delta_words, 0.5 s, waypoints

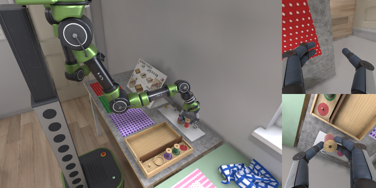R 285 676 718, 0 100 1, -90 0 44, 23, tips 0 -19 144, 12 21 146, -12 21 146. L -405 700 1508, -11 93 36, -27 -38 88, 69, tips 0 44 146, 12 -43 146, -12 -43 146. Base. Camera 837, 0 56 83, 100 0 0

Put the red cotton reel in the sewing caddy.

R left 19 down 1 near 67 cw 25 close 15t500512496i500489497m500489497 L right 0 open 1t500500499i500500500m500500500 B500500500
